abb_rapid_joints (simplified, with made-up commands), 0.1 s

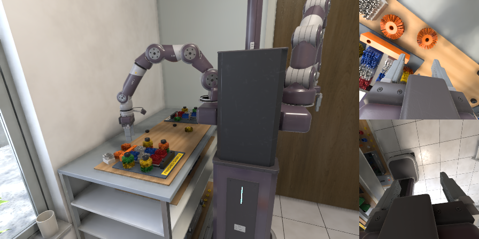R joints 20 10 21 130 0 19 -20, 305 -276 192, 0 0 -100, 0 -100 0, 94. L joints 110 38 36 70 0 36 3, -91 607 93, 0 -1 -100, 92 39 0, 64. Torso joints 781. Base. Camera -877 -32 494, 87 38 -31, 38 -92 -5
T_ROB_R: MoveAbsJ [19.9,10.3,20.6,129.9,0.2,19.3,-20.0], v10, fine, tool0;
T_ROB_R: g_MoveTo 94.0;
T_ROB_L: MoveAbsJ [109.9,38.4,36.2,70.0,0.1,35.9,2.9], v10, fine, tool0;
T_ROB_L: g_MoveTo 63.5;
Set_torso [781.0];
Set_base [0.0,0.0,0.0];

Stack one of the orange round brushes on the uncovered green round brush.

T_ROB_R: MoveAbsJ [19.8,10.3,20.7,129.9,0.1,19.3,-19.9], v10, fine, tool0;
T_ROB_L: MoveAbsJ [114.9,43.9,32.8,64.3,-0.6,39.4,7.5], v300, fine, tool0;
Set_base [-0.1,0.0,0.0];
